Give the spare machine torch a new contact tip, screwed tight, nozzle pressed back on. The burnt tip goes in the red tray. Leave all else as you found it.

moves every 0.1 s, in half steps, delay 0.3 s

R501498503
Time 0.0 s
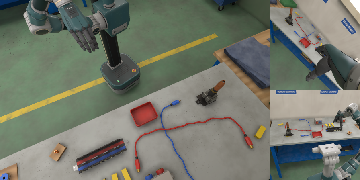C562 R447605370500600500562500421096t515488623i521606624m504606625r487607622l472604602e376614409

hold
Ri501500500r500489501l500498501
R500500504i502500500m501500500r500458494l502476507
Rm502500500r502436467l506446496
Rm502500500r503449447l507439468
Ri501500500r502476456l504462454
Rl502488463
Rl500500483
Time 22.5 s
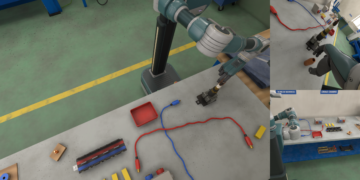C562 R622677361500600500417500444051t515514624i524580625m506579625r490540566l478539559e570600359

hold
hold
hold
Ri500501500
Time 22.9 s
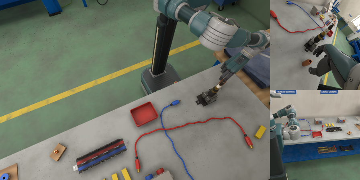C562 R622672361499600500417500444051t515514624i524580625m506579625r490540566l478539559e571593360

Rt500494501i498508501m499491497
Rt500485501i495517501m499474481
Rt500478499i493521499m499467462
Rt500480498i494517497m500476457
Ri498509498m500490470
Ri498504499m501498486
Rm501500495
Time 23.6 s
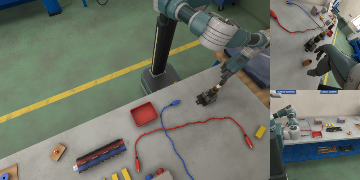C562 R622672361499600500417500444060t515500625i520596626m505553606r490540566l478539559e571593360

Rm501500498
R498484500497504497500t500509501i499496501
R493454496493512496500t500515501i499491501
R487426495483528492500t500515501i500488501e490438508
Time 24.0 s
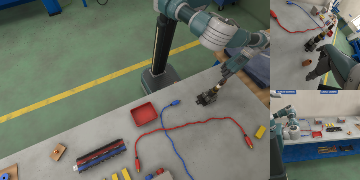C562 R622672361499600500417500444071t515488623i516605624m506544575r490540566l478539559e571593360

R484412496474544488500t500512500i500492499e494420517
R486408497466554486500t500512500e500420525
R488414497463558489500t500514500i500495499e504438526
R484424490463560493500t500512500i500489500e508460520
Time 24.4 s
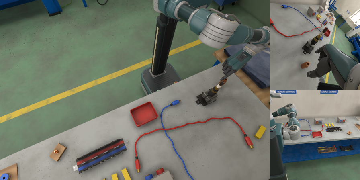C562 R621664360502600494412499452053t515501624i515594627m506544574r490540566l478539559e569587360

R477434482462560497500t500510500i500487500e504480511
R468446472461560501500t500507500i500488500
R457462463461560507500t500501500e504486509
R447478453462560512500t500502500i500495500e507484512
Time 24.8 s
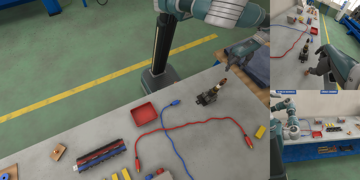C562 R618646358502595468400500492033t515516625i515585625m506544574r490540566l478539559e569573365

R441492445464558514500t500500499i500498500e509486512
R443506447471548512500t500507499i500492499m500500498r500500499l501500499e507498506
R454520458481532510500t500501500i500498500m499500500r500500501l501500500e503514495
R471532475490518506500t501508499i501491499m500500499r500500499l501500499e503528486
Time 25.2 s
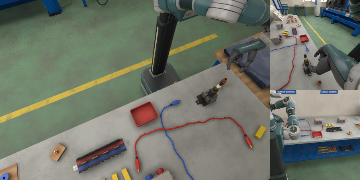C562 R608637349479582447406499535022t515521625i515573625m506544574r490540566l478539559e570570367

R486538490495508503500t500498500i500502500m500500501r500500501l500500501e502536484
R496542501e500542482
R501542504t499496501e500542484
R501534504e503534488
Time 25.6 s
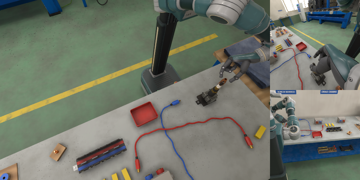C562 R598640339459572443419500558016t515525624i516568625m506543574r490540566l479539559e570571366

R501518502
R501504502
R501500504
hold
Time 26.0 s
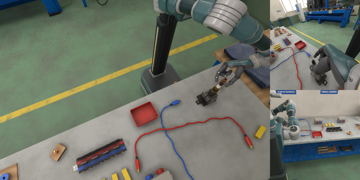C562 R597649339458571443419500559019t515523624i516570625m506544574r490540566l479539560e570579363

hold
hold
R502498500500506500500t500506500i499497500
R504498501500512500500e511504505
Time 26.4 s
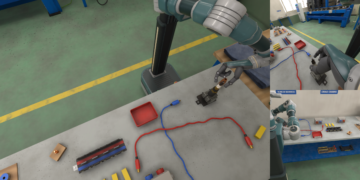C562 R597649339458571443419500559019t515523625i516570625m506544574r490540566l479539560e570580363

R504500501500516500500t500506500i500496500
R503498503498516500500t500505500i500496500e515500508
R501500502500516500500t500504500i500496500
R501498502500514500500t500505500i500496500e514500510
R501500502t500505500i500496500
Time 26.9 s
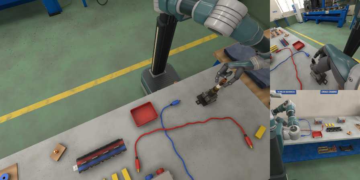C562 R598649339454571446424500564012t515529625i515568625m506543574r490540566l479539560e572580364

Rt500500499i500496500
Rt500499499i500496500
R497500503500496500500i501495500
R497500503500486500500i501495500e493498496
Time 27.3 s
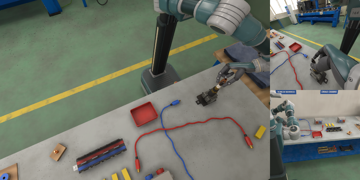C562 R598649339450571451430500571006t515533625i515563625m506543574r490540566l479539560e574580365

R497498505500474500500i500495500e484502488
R497498505500468500500i500498500e478500487
R497500505500464500500t501514496i502487495m500500499r500500498l500500499e478498489
R495500505500452500500t503528489i505474487m500500497r500500497l500500497
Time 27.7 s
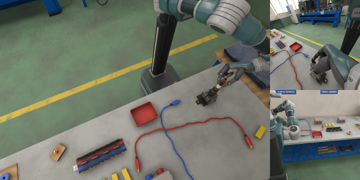C562 R598649339452571449427500568005t515531624i516558626m506544574r490540566l479539560e573579365

R493500504500440500500t505537482i508465479l501500497
R491498504500430500500t504536482m500500497r500500497
R491498504500424500500t502537481m500500497r500500497l501501497e452466493
R489498502500420500500m500500497e441468490
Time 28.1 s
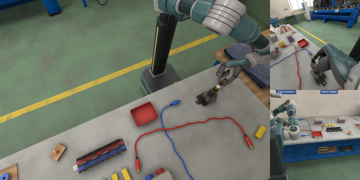C562 R597650339468571437411500545002t516533624i516556625m506544573r490540565l478539559e568577363

R491498502500426500500m500500497r500500497
R495498505500452500500t504535482m500500497r500500497l500500498
hold
R501498506500498502500i508465479m500500497r500501497l500500498
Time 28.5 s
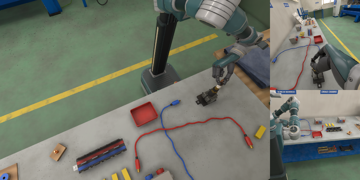C562 R596650339505571430400500493000t516534624i516555625m506544569r490540561l479540555e558570362

hold
R499500504500496500500t503532485i507468482m500500497l500501498
R495500503500470500500t502526489i505473486m500501498r499501499e456506486
R492498500502440500500t502522491i505476488m500501498e420502483
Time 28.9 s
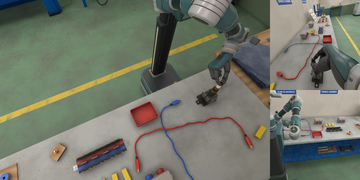C562 R596649339520571432404500472000t515535623i516556625m506544566r490540558l479540553e553566361

R490500498507424504500t501519493i504479490r499502499l500501499e387498483
R493498496512422511500t501517494i503481492e359518481
R497498497519422523500t501516495i503482493e341540485
R499496494523422534500t500514495i503483493e359526504
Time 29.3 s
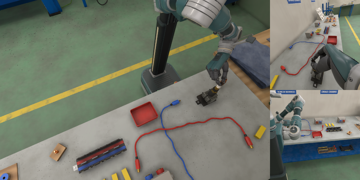C562 R596649339534571438413500451001t515535623i516556625m507545563r490541556l478541551e545566359

R501496494522420546500t500513496
R505496495518420556500i503484494
R509498498509420558500t500512496e471504508
R508498500503422556500e482518496
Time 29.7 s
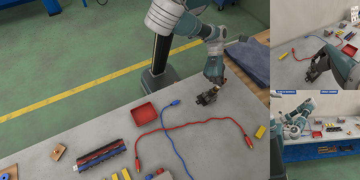C562 R596649338548585478459499409002t516535624i516557626m507545563r490543556l478542551e512569359

R508500502497422549500e483526492
R507502504493420539500t500510497e482520496
R503502505493414523500i502484494
R501504506497408512500
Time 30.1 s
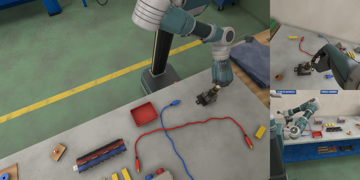C562 R596649338520598500509498400001t515536623i516558626m507545563r490543556l478542551e509569360

R499504506499412504500e449536506
R499504506501422502500e461540501
R499504504502446500500
hold
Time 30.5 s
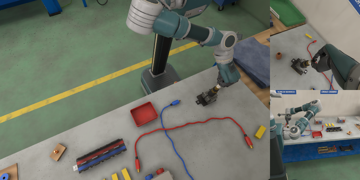C562 R597649338500600500566499425001t514536623i516559626m507545563r490543556l478542551e502572361

hold
R499502504502500500500
Rt503509497
hold
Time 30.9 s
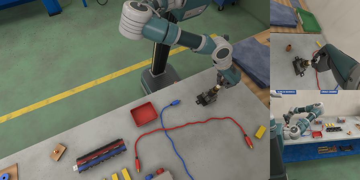C562 R597648338501600499590499456001t514536623i516559626m507545563r490543556l478542551e496578361

Ri503484494
R499504504t501504499i501492498
R500504502t499500500i500501500
R500504498501504502500t500499500
R503504497t500498500i500501500
R503502497502520500500t500498500i499502500
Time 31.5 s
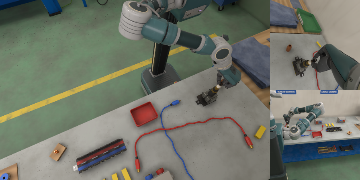C562 R597648338501600499590499457002t514536623i516559626m507545563r490543556l478542551e496578361

R502500499500546500500t500497500i499503500
R501500502500572500500t501494500i500506499m500500502r500499502l500499501e523502489
R501498502498590500500m500499507r500498506l501498505e534524477
R501498502498602500500t501497501m500499505r500499505l500498504
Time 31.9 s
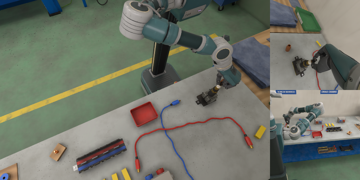C562 R597649337500600500588500452005t513533624i515561626m507545563r490543556l478542551e497578361

R501498504498610500500i500501500m500499507r500499503l501498506
R503498507498614500500m500500505r501498503
R501500506500614502500t501500500m500500505r501498504l501500504e612482487
R499500506500616502500r500499503l501500502e610482495
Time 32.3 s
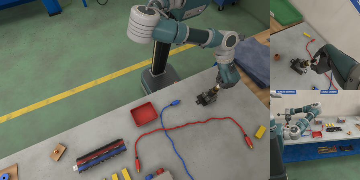C562 R597649337500600500545500411013t514528624i515566625m507544568r490541560l478540554e505579357

R497500505500616502500
R499500506500616502500r500501501l500500501e595488506
R499500506502616500500r500501501e587484512
R501496506500616500500r500501501e576484516
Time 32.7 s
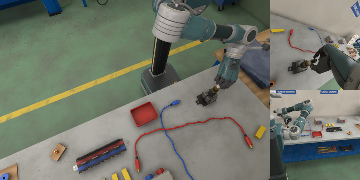C562 R597649338501600500465500406013t515528625i515567625m507544573r491539564l479539559e527575354

R501498504500614500500e559498512
R501498502500614500500
R501500502500614500500
R501500504500614500500
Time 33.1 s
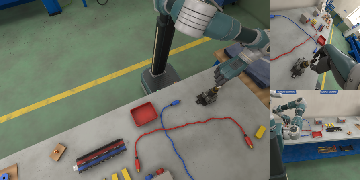C562 R596649338500600500407500463013t515528624i515567625m507544574r490540565l479539560e544573356

R501500504500614500500e492526490
R501500502500614498500
R502500500499614498500
R502500500499612498500
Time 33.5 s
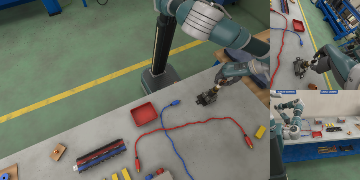C562 R597649338500600500410500543013t515528624i516567625m507544574r490540566l479539560e549577356

R502500500500612498500
R502498500500614498500
R500498500498616500500
R500500500498614500500
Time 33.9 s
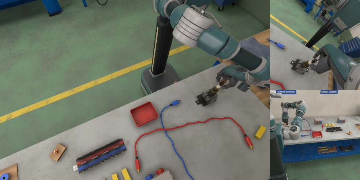C562 R597649338500600500471500596013t515528624i516567625m507544574r490540566l479539560e541580353

R501500502499614498500
R501500502497612497500e398488523
R501498502496610499500e406494525
R501498502497602497500e430482529
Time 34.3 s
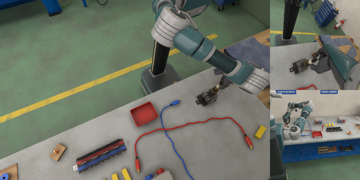C562 R597649337499600501550500586013t515528624i516567625m507544574r490540566l479539560e522578354

R501498504497586497500e458464529
R503498505497564497500
R503498505499534498500
hold
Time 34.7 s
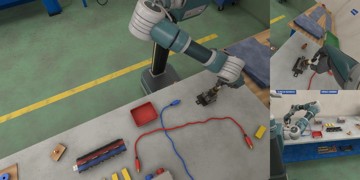C562 R597649337499600501597500525013t515528624i516567625m507544574r490540566l479539560e505575359

hold
hold
hold
Rt500502500i500499500
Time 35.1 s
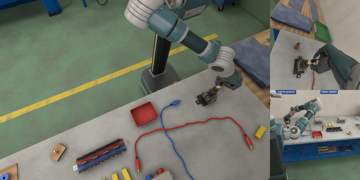C562 R597649337501600500600499496013t515528624i516567625m507544574r490540566l479539560e503568362

Rt500505500i500495500
R503498503500498502500t500505500
Rt500505500i500495500
Rt500505500i500495500
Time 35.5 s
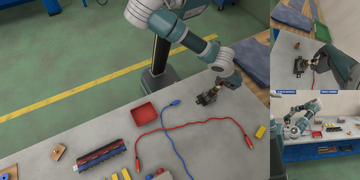C562 R597649337501600500600499496012t515529624i516566625m507544574r490540566l479539560e503568362

R501498504t500499500i500495500
Rt500499500i501495500
R501500504500494500500t500504499i500497499
R501500504500470500500t501509498i501493498m500500499r500500499l500500498
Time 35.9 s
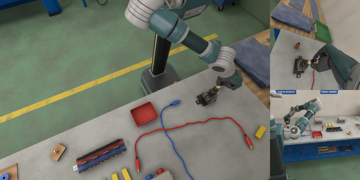C562 R597649337500600500600500497004t515533625i516560626m507544574r490540566l479539560e504568362

R501500502500444500500m500500497r500500497
R501500502500416500500t501509498i501493498l501500497
R503498505500398500500i501492497m500500497r500500497
R503498505502388500500i501490497m500500497r500500497l501501497
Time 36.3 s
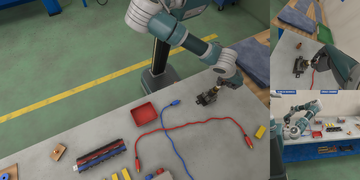C562 R597649337500600500599500511003t515534625i516559626m507544573r490540565l479539559e503571361

R501498504502386500500t501509497i502489496m500500497
R499498506502386500500t500507498i501491497m500500497r500500497l500500498
R497498505500386502500t500506498i501492497m500500497r500500497l500500498
R497498505500386502500m500500497r500501498e602506495
